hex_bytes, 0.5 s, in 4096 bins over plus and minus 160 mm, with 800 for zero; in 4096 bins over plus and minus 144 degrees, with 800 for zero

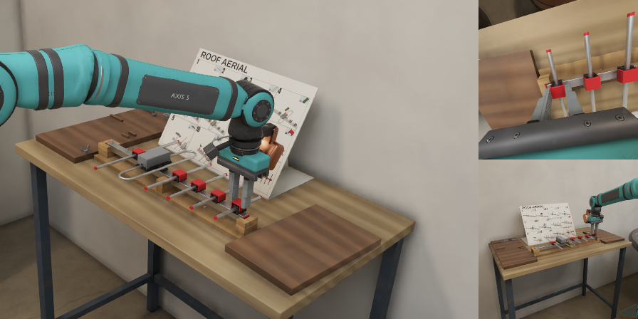R 54 653 1192, 0 100 0, -73 0 68, 26. Camera 731, 3 42 91, 100 -8 0

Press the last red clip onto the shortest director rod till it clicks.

8007FB887800800800DCD
